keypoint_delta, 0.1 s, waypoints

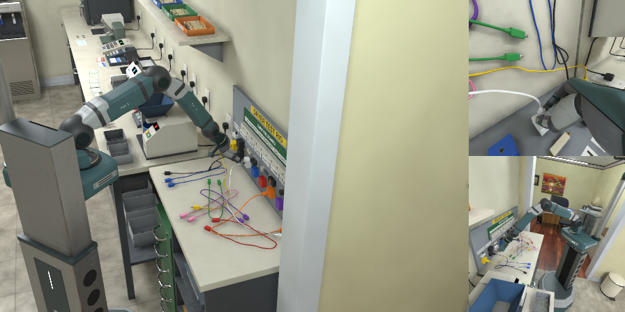R 34 1101 1874, 80 58 -12, -26 53 81, 4, tips 16 34 124, 16 62 125, 7 45 63. Base. Camera 2007, 0 50 87, 100 0 0

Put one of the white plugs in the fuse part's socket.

R500500500501496495499501502t500497500i500504500m500500500 B500500499
